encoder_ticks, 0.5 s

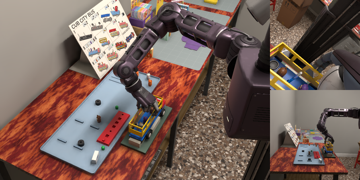R joints 94 47 -125 98 124 -75 -121, 368 -199 117, 0 -3 -100, -93 38 -1, 53, tips 12 4 105, 20 69 105, 5 70 105, -9 36 47, -18 35 43. Torso joints 705. Base. Camera 332 675 987, 7 -75 -66, -100 -10 0
3120,2578,624,3160,3460,1199,666,53,12,4,105,20,69,105,5,70,105,-9,36,47,-18,35,43,705,0,0,2048

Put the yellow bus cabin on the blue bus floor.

3082,2563,622,3133,3449,1223,650,38,14,25,104,19,58,104,5,60,103,-9,35,47,-18,35,43,711,0,0,2048
